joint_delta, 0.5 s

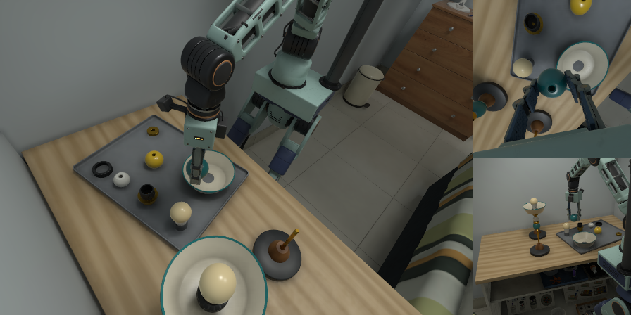R joints -19 35 -20 89 13 57 50, 571 47 177, 1 -1 -100, -81 -58 0, 55. Torso joints 327. Camera 859 290 667, -59 -29 -75, -60 78 17

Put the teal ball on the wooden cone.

R372499514446488550656492
